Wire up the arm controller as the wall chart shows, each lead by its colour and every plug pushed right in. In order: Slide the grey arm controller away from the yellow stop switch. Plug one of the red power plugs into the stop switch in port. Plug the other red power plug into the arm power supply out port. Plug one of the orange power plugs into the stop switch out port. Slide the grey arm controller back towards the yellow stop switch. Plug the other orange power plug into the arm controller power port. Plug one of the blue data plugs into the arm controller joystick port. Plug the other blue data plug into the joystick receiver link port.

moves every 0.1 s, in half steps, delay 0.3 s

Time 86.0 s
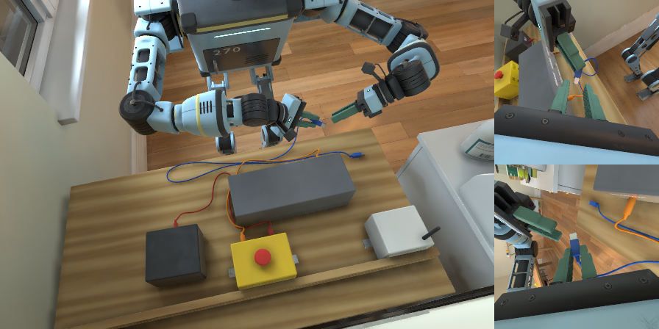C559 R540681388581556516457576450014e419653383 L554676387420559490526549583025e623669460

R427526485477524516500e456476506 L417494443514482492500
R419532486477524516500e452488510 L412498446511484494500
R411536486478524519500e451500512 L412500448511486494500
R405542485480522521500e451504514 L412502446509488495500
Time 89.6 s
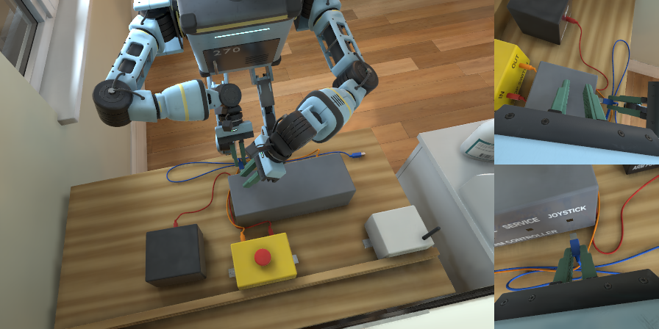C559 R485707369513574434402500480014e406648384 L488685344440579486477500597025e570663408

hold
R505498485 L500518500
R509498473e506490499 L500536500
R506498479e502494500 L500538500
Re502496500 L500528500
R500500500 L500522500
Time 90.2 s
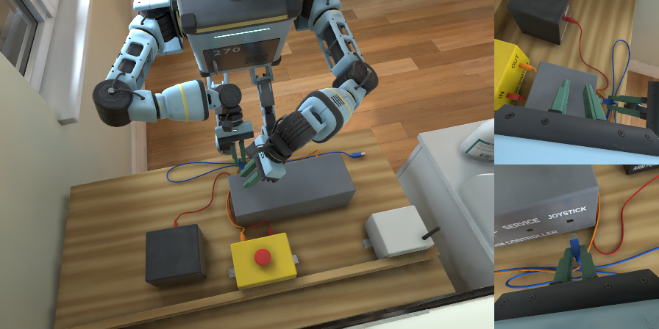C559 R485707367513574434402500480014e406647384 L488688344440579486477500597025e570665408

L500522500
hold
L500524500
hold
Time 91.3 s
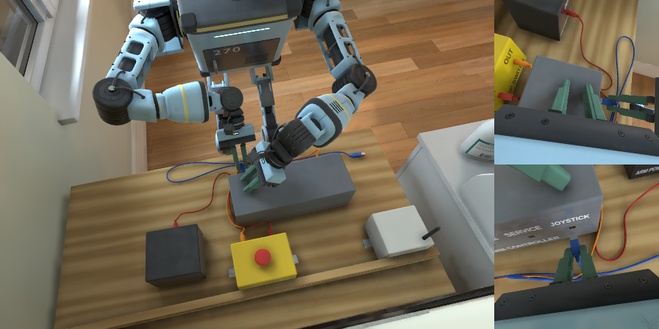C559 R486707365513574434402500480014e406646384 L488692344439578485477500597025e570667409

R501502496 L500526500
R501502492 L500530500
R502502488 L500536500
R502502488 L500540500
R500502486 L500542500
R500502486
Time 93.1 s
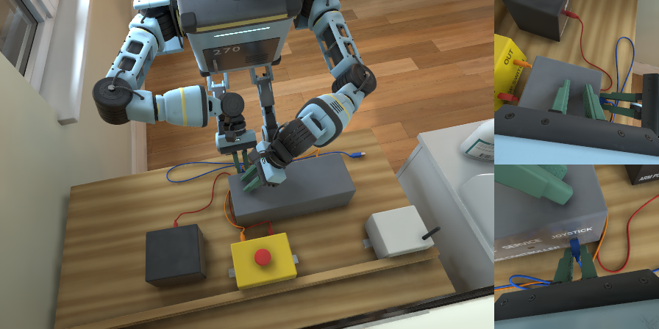C559 R487707359513574434402499480014e407647384 L488692344438577485477501597024e571668409

R504504464
R501504494500500500500 L501506494502500500500
R501504496498500500500
hold
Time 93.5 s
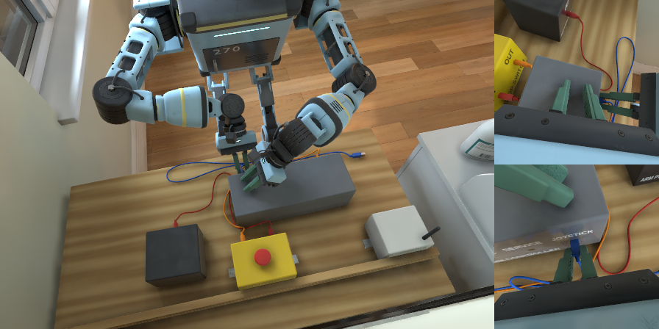C559 R487707358513575435402499480014e406647384 L488692343438577484477501597023e571668409

hold
hold
hold
R501502496498502498511 L500502500
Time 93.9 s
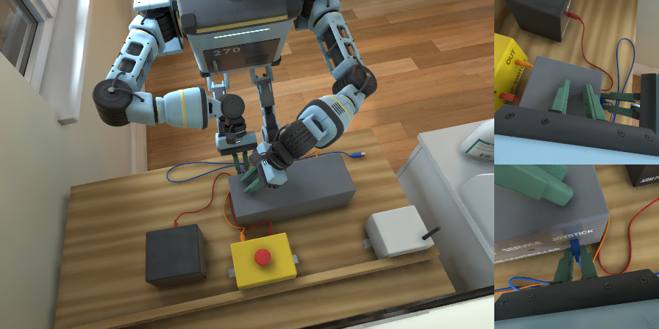C559 R487707358513574435402499480014e406647384 L488692343437576485476500597024e571668409

L500498500
hold
hold
hold
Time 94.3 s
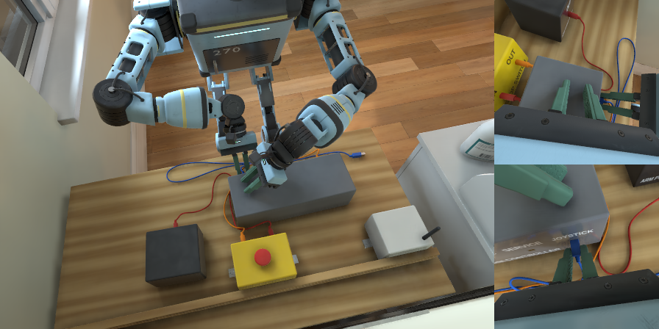C559 R487707358513574434402500480022e406647384 L488692343438577485476500597025e571667409

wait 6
R500500502
hold
L500500500
hold
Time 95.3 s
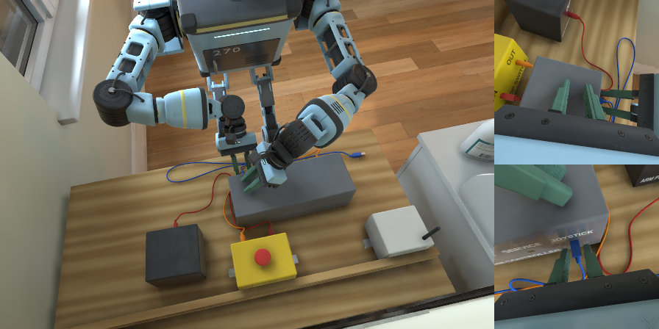C559 R487707358513574434402500480025e406647384 L488692343438577485477500597025e571667409

R499496504500498500507 L500494500500502500520
R496472522499496496500 L508464503500508498500
R495444540499492492500 L515430507500516498500
R494426548500488488500e461458511 L526416515498526498500
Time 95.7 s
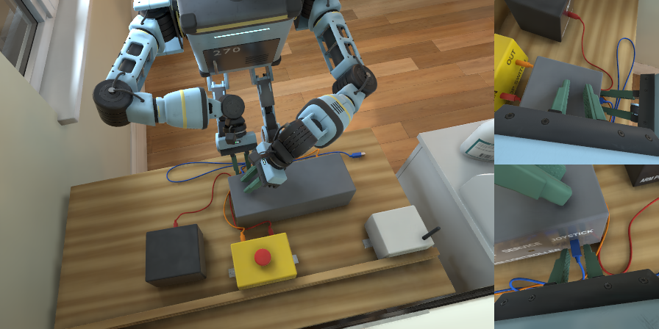C559 R487707358514574434402500480031e406647384 L488691343438577485477500597033e571667409

R493418541500484486500 L537428521501532496500
R494422521503482484500 L545462522501532494500
R497436504503484484500 L545498522501530494500
R499464496502490490500 L528510513500518498500
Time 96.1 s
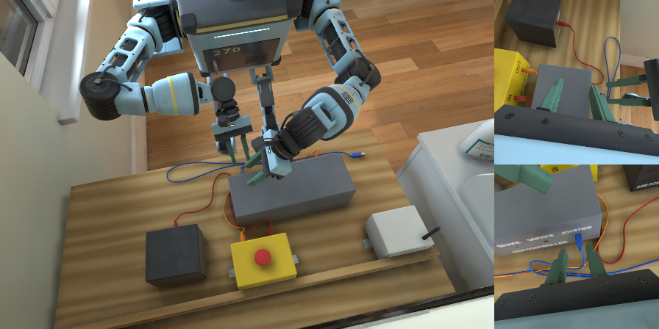C559 R486694366524572435404507473032e401642386 L493677345438578494492501600045e571660407

hold
L500500502
hold
L500500500 B500500501
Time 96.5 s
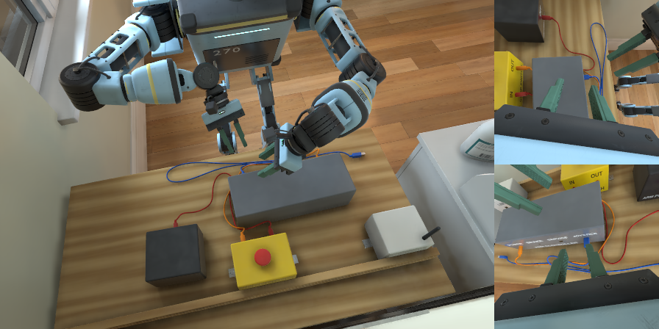C559 R485683368536570439408516464032e390637390 L500675349439579505509501600045e573657407

B501502508
B502505522
B503508537
B504510551
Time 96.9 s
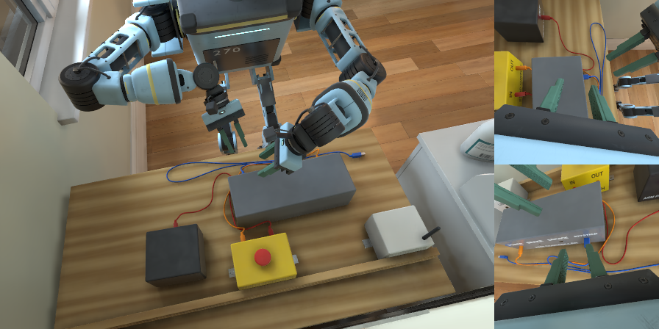C559 R486683368536570439408516464032e390637390 L501675349440580505509501600045e573657408

B506513561
B506514567
B506515569
B506514568
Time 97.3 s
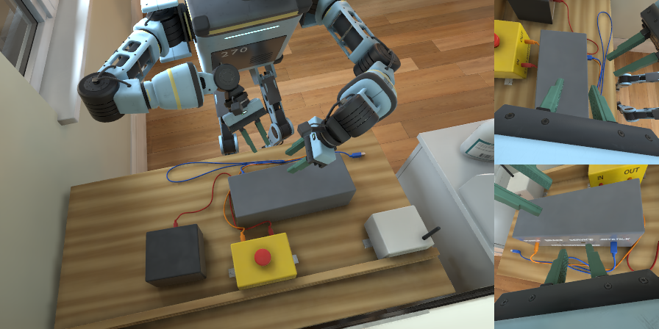C559 R506683368544570444414516452032e404637380 L523675352440580497496501600045e585657417

B506513563
B505512554
B503509542
B502506529
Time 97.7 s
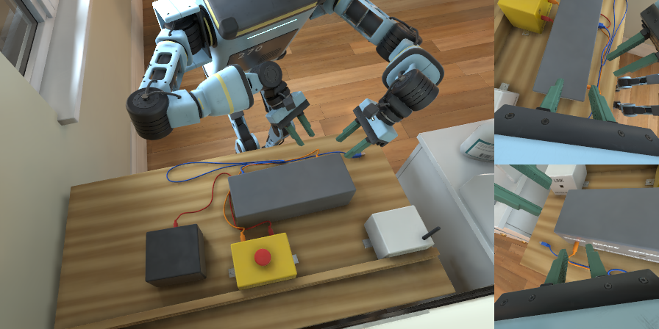C559 R542683376555571456427516434032e445637362 L563675363442579483473501596045e610657444

B501502513
hold
hold
hold
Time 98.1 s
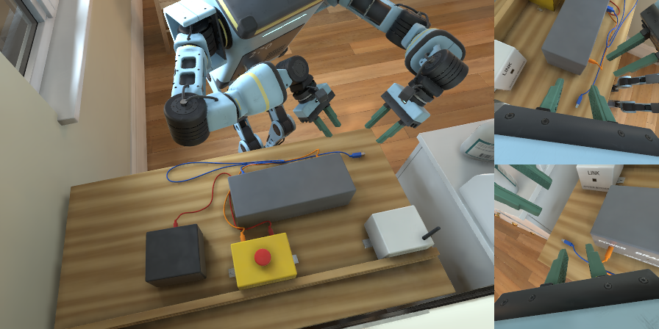C559 R556683381559571461433516427032e460637359 L578675371444579477464501593045e617657456

hold
hold
hold
R504486491504492495500 L510530517501512498500
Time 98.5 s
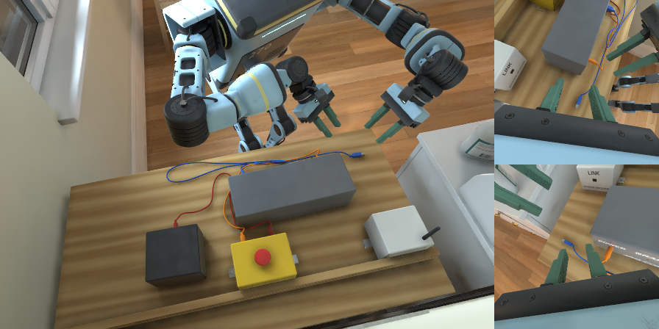C559 R555683381559570461433516427032e460637359 L577675371444580478464501593045e617657455

R510474480509484491500 L520562534502524497500
R512476477511482491500 L520582534502526497500
R511482478510480490500 L514592528502526497500
R510492483510480490500 L506598519501524496500
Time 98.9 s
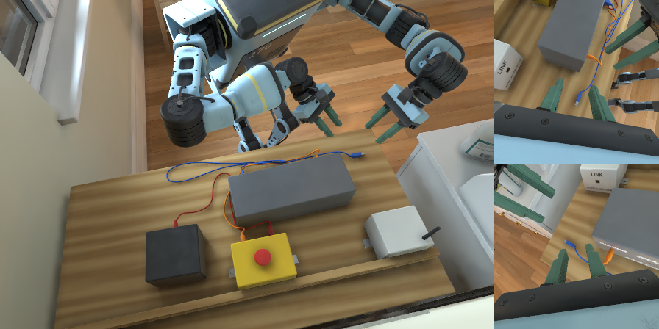C559 R556680379564570467438520424032e455637359 L579682374443580483473501596045e618660457

R509500487510482493500 L498594513500520497500
R506502492506488495500 L494584508501516498500
L495564504501512498500
L498536503
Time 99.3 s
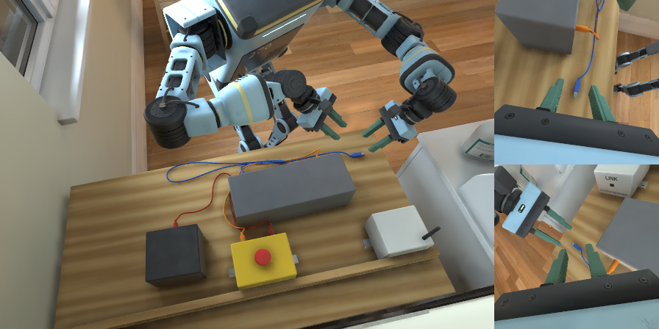C559 R559678375572567482451530418032e447639359 L580702379443582494490500600045e617669459

L500510500
hold
L500500500500502500500
hold
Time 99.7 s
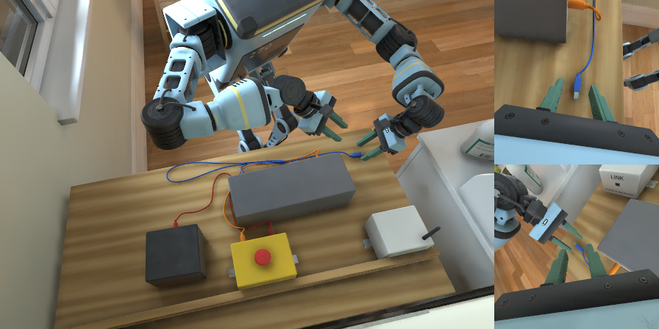C559 R559678375573567484453531417032e446640359 L580711380443582497496500600045e614672458

hold
L500500500500498500482
L502502501500496500500
L503508502500496500500
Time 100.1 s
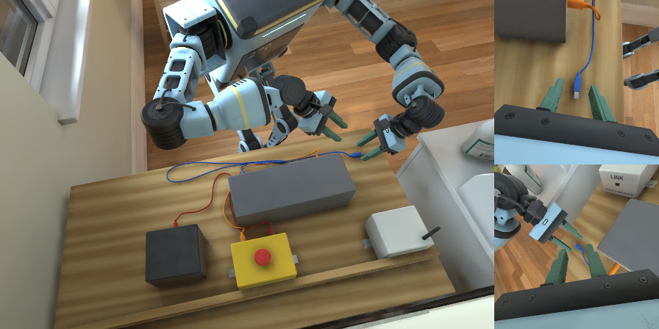C559 R559678375573567484453531417032e446640359 L580711380443582498497500600045e614672458

L505510504498494499500
L505508504498494499500
L503508502500494500500
L500508503
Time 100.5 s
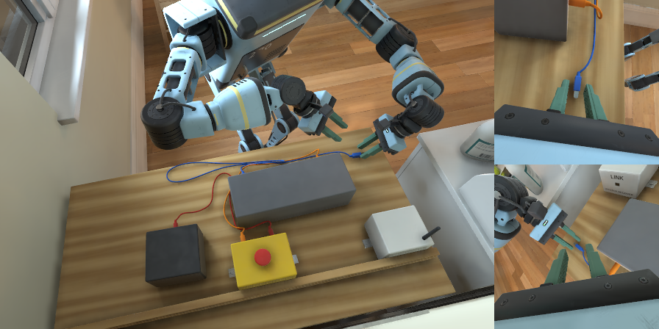C559 R559678375573567484453531417032e446640359 L580713380443582496493500600027e615673459

L502510501500498500500
L502510501
L500510500
L500508500
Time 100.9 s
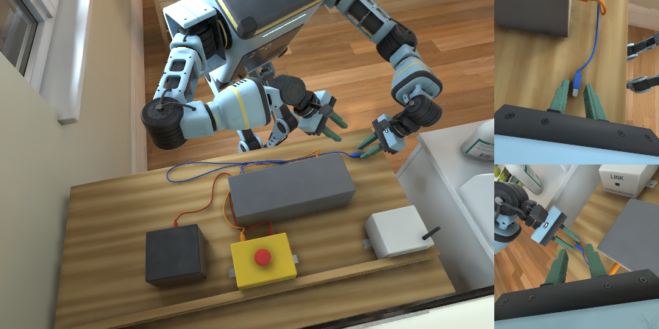C559 R559678375573567484453531417032e446640359 L581714380443582494490501600027e616674461

L500508500
L500508500
L500508500
L500508500
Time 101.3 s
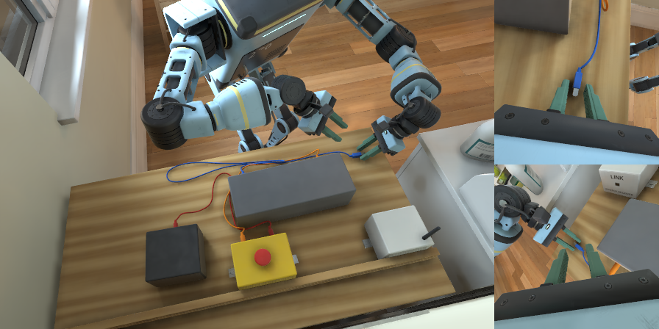C559 R559678375573567484453531417032e446640359 L581716381443582494490501599027e616675461

L500510500
L500500500
hold
hold
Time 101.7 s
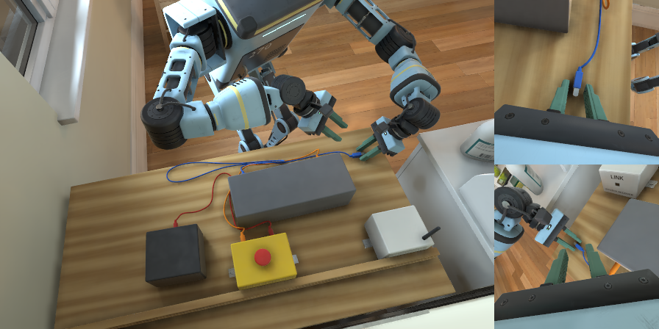C559 R559678375573567484453531417032e446640359 L581717381443582494490501599027e616675461

hold
hold
hold
L500500500500500500473
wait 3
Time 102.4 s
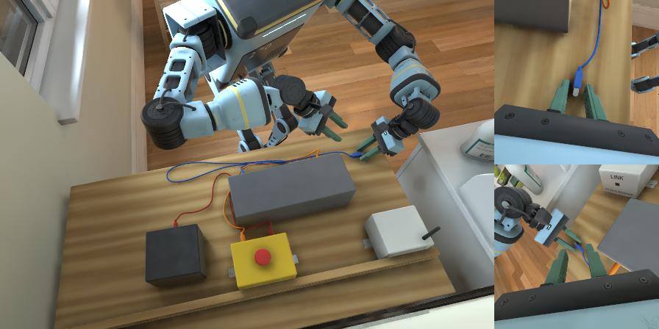C559 R559678375573567484453531417032e446640359 L581717381443582494490501599027e616675461

hold
hold
R515498486502500497500 L500472500486508499500
R532494476506498492500 L500442500473516500500
R542484496508496489500 L503432502467518501500
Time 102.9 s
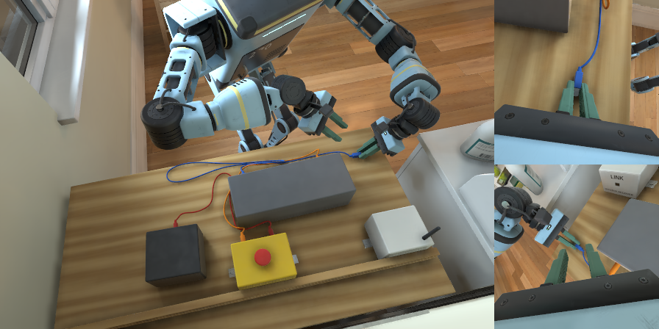C559 R559678375573567484453531417032e446640359 L581717381443582494490501599011e616675461

R544476525509496487500 L504438505466518502500
R539478546510498490500e532500496 L504444508465518504500
R532486558509498492500e538500498 L507448510466518505500
R526498559508496493500e537504500 L509452514466518505500
